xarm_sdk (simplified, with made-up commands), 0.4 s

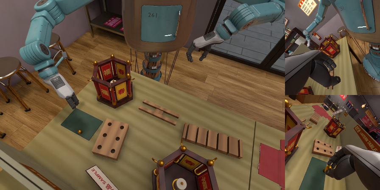R 524 -406 953, 1 0 -100, 79 61 0, 11, tips 15 32 125, 24 58 126, 6 59 125. L 360 141 1033, 0 0 -100, 2 100 0, 30, tips 15 -25 125, 24 -69 125, 7 -69 125. Base. Camera 907 -156 1500, -60 6 -80, 7 100 3
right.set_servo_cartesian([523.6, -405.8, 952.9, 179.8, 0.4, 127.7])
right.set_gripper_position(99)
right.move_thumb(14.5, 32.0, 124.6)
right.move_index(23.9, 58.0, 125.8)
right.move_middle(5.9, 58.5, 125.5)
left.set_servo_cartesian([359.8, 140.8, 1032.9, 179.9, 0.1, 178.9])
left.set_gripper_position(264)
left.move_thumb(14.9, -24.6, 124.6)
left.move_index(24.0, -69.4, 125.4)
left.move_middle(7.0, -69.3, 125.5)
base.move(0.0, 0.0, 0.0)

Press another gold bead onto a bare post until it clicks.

right.set_servo_cartesian([488.8, -332.7, 994.2, 179.7, 0.1, 127.8])
right.set_gripper_position(0)
right.move_thumb(16.5, 39.9, 122.7)
right.move_index(22.9, 53.0, 123.9)
right.move_middle(5.8, 55.6, 124.1)
left.set_servo_cartesian([359.8, 140.7, 1033.3, 179.9, 0.1, 178.9])
left.set_gripper_position(267)
left.move_thumb(15.1, -24.5, 124.6)
left.move_index(23.9, -70.1, 125.3)
left.move_middle(6.9, -70.0, 125.5)
